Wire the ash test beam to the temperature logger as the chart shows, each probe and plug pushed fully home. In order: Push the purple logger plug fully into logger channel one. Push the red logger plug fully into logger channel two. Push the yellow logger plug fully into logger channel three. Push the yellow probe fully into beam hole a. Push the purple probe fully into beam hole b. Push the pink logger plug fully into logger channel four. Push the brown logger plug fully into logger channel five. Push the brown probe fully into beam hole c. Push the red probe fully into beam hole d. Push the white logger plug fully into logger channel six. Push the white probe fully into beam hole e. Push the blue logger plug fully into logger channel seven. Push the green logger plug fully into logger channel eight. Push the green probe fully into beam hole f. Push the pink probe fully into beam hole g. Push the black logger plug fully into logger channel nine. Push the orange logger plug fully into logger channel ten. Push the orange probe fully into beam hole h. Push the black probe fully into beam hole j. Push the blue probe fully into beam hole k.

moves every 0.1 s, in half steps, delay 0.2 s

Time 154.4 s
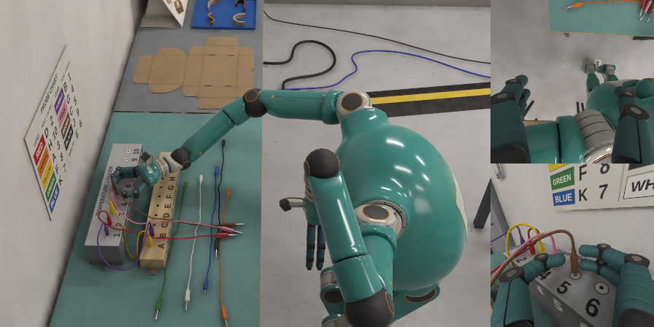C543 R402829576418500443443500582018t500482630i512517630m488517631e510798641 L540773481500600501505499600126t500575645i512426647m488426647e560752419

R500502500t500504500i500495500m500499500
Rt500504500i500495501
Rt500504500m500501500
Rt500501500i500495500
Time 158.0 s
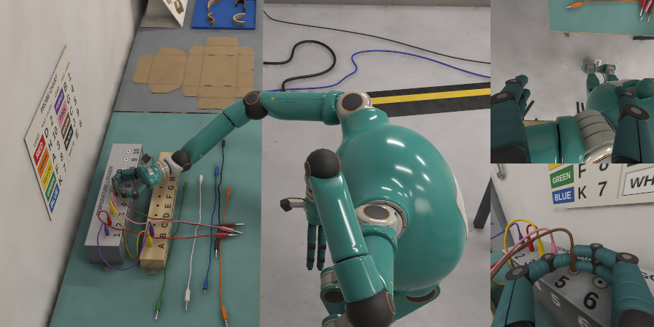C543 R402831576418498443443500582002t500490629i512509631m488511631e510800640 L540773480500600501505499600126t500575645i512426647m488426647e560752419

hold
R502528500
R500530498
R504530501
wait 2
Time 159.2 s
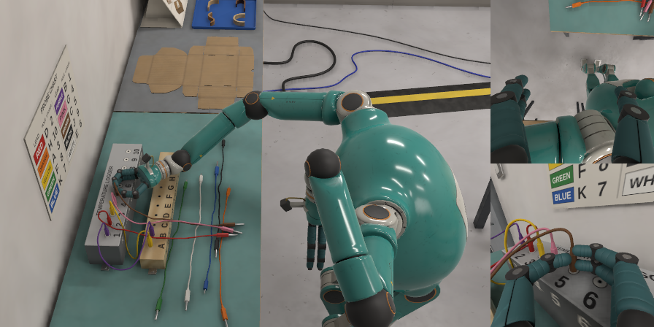C543 R402831576418499443443500582002t500490629i512509631m488511631e510799640 L540773481500600501505499600126t500575645i512426647m488426647e560752419

R502500500t500488501i500512500m500509500
Rt500492501i500508501m500507501
Rt500497500i500503500m500503500
R501500502
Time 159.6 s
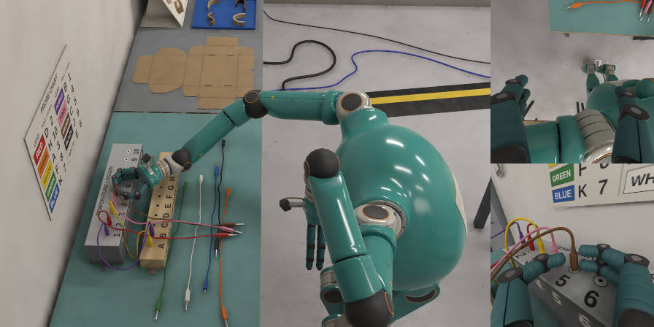C543 R402831576418500443443500582023t500480630i512519631m488519631e510799641 L540772480500600501505499600126t500575645i512426647m488426647e560752419

R509500506m500499500
R519498513
R534490523502498499500e516480545
R546480530503496497500e525464559
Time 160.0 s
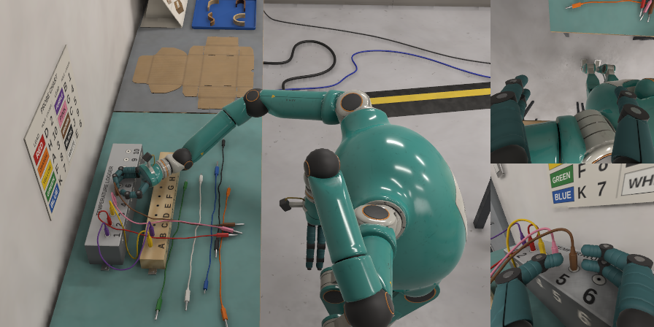C543 R404831578418500443443500582023t500479629i512520631m488519631e512798644 L540773480500600501505499600126t500575645i512426647m488426647e560752419

R562464525509492490500
R578456519514486483500
R594458504523476475500
R606468487530470468500
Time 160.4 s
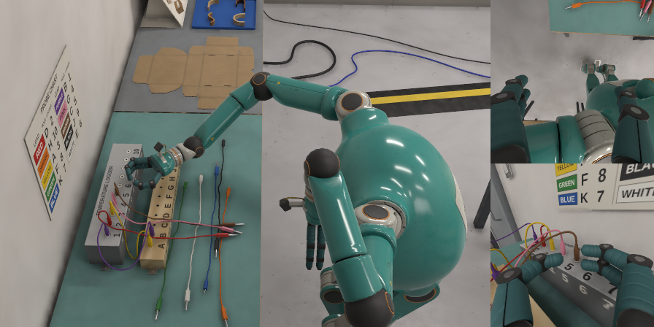C543 R417824583421510439439499579023t500479630i512520631m488519631e519787659 L540773481500600501505499600126t500575645i512426647m488426647e560752419

R606482478537470466500e544464548
R605494474543468465500e530482530
R607502473547466466500
R608502469551464469500
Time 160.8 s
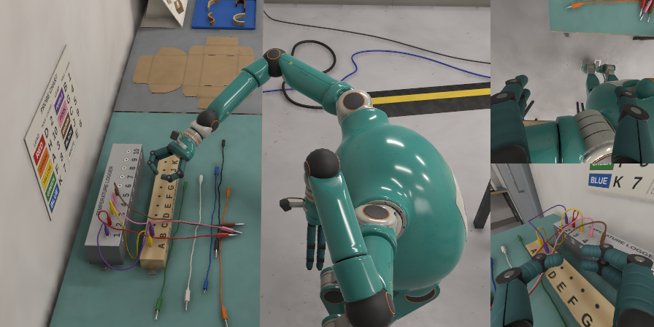C543 R440820579442544431423498563023t500479630i512520631m488519631e528776669 L540773481500600501505499600126t500575645i512426647m488426647e560752419

R606506470554464474500
R602508471557462477500
R597508472558462481500
R595510472557460487500e463448440
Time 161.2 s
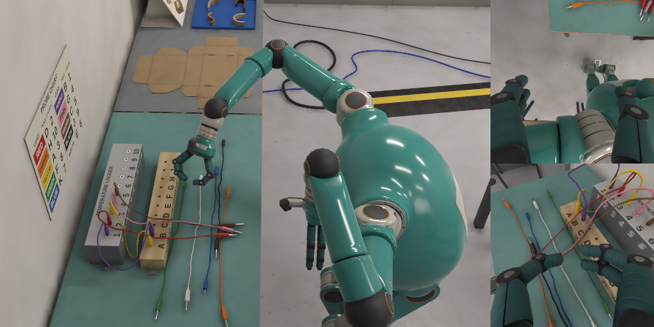C543 R464822573471577444408494539023t500479630i512520631m488519631e526767665 L540773481500600501505499600126t500575645i512426647m488426647e560752419

R593518473556460489500e460452428
R589526474554462488500
R576546477549468483500
R564566481544476478500
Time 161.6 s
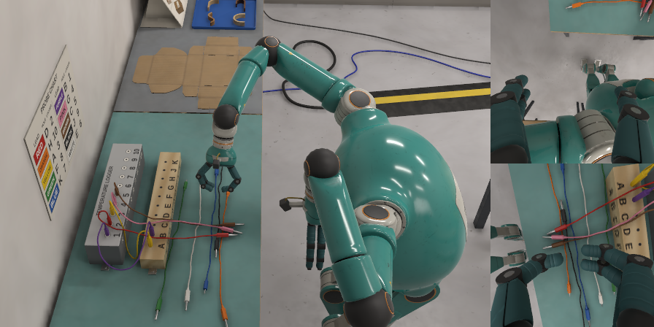C543 R485826568491596474401493508023t500479630i512520631m488519631e517757651 L540773481500600501505499600126t500575645i512426647m488426647e560752419

R549568485532486479500
R535558490520494484500
R520536495510498492500
R507512498
